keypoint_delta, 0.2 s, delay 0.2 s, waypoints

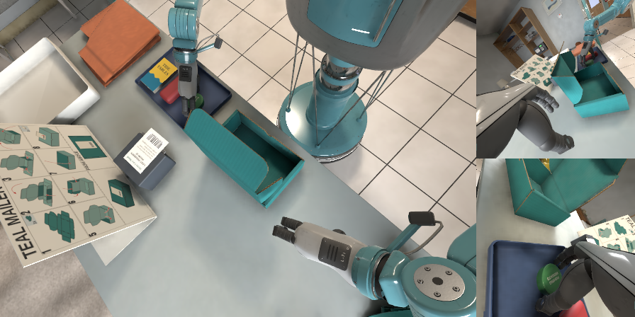R -239 643 402, -17 98 3, -14 0 -99, 73, tips 15 3 125, 21 91 125, 4 91 125. L 55 493 5, -12 98 17, 95 16 -26, 61, tips 15 -8 124, 21 -85 126, 4 -85 125. Base. Camera 1463, -15 94 30, 99 15 0

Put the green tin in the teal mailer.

R500501500500501496500500505t500502500i500497500m500498500 L499500500505500498496498500t501500501i500500500m500500500 B500500500
